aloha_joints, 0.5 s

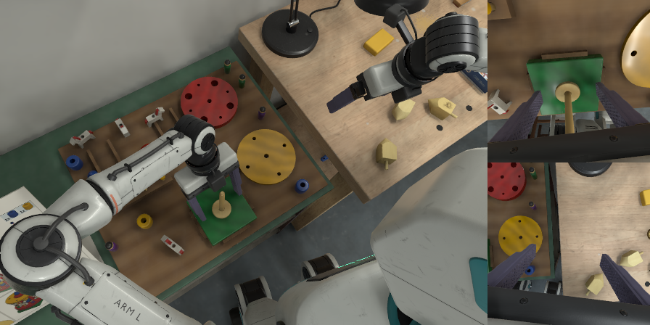R joints 110 41 -82 111 97 -98 67, 449 -154 259, 27 1 -96, 6 -100 0, 116. L joints 110 42 -123 107 118 -72 72, 365 179 59, -29 -10 -95, 33 -95 0, 97. Torso joints 340. Base. Camera 177 234 871, 31 -17 -94, -31 -95 7
[1.917, 0.725, -2.146, 1.868, 2.058, -1.261, 1.255, 0.76, 1.921, 0.717, -1.439, 1.936, 1.700, -1.710, 1.172, 0.91, 0.340, 0.000, 0.000, 0.000]

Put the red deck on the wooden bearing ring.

[1.890, 0.587, -2.072, 1.585, 1.864, -1.283, 0.438, 0.91, 1.718, 0.479, -1.525, 1.701, 1.483, -1.434, 0.782, 0.91, 0.338, 0.000, 0.000, 0.000]
